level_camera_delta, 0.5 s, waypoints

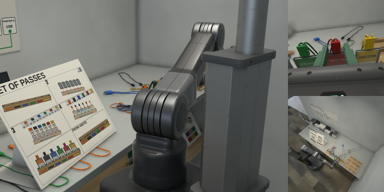R 171 399 1573, -83 5 55, 56 2 83, 34. Base. Camera 1413, 0 31 95, 100 0 0

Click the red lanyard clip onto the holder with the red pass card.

R522468459488499481526 B500500500
